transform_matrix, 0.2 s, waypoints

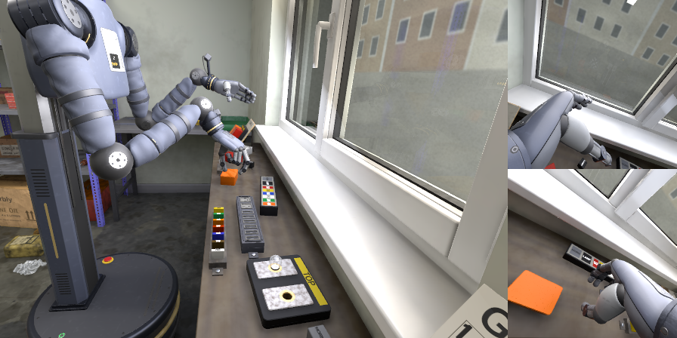R 484 -71 80, -1 0 -100, 96 -28 0, 39, tips 15 20 124, 23 74 125, 6 74 125, -10 40 66, -21 39 60. L 526 211 293, 45 -74 -50, -88 -46 -11, 96, tips 15 12 123, 21 -106 124, 4 -106 125, -13 -107 122, -28 -104 102. Camera 442 -927 376, 12 94 -32, 99 -11 5
right matrix: 0.284 0.959 -0.005 0.484 0.959 -0.284 -0.001 -0.071 -0.003 -0.005 -1.000 0.080; gripper: 0.039; thumb: 0.015 0.020 0.124; index: 0.023 0.074 0.125; middle: 0.006 0.074 0.125; ring: -0.010 0.040 0.066; little: -0.021 0.039 0.060
left matrix: 0.147 -0.881 0.449 0.526 -0.489 -0.460 -0.741 0.211 0.860 -0.111 -0.499 0.293; gripper: 0.096; thumb: 0.015 0.012 0.123; index: 0.021 -0.106 0.124; middle: 0.004 -0.106 0.125; ring: -0.013 -0.107 0.122; little: -0.028 -0.104 0.102

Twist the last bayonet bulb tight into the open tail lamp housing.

right matrix: 0.055 0.998 -0.003 0.469 0.999 -0.055 0.000 0.031 0.000 -0.003 -1.000 0.081; gripper: 0.040; thumb: 0.015 0.019 0.124; index: 0.024 0.074 0.125; middle: 0.006 0.073 0.125; ring: -0.010 0.040 0.065
left matrix: 0.148 -0.881 0.449 0.526 -0.489 -0.460 -0.741 0.211 0.860 -0.110 -0.499 0.293
